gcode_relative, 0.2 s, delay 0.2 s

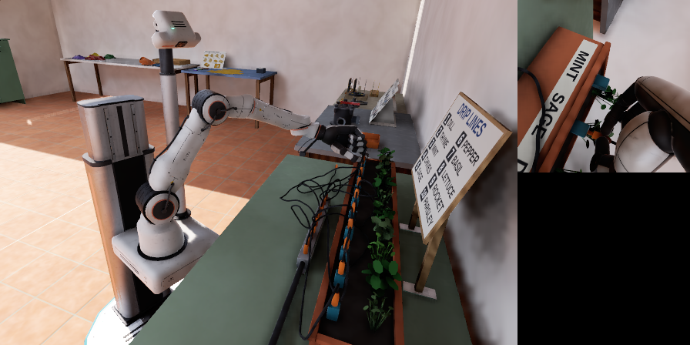R 457 686 964, 94 -12 -32, 12 99 -2, 0, tips 25 53 155, 26 79 157, 9 64 89, -15 61 79, -31 60 72. Base. Camera 882 -432 1420, -60 68 -43, 74 67 3

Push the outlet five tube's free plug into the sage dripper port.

G91 G1 X0.3 Y-0.4 Z-1.1
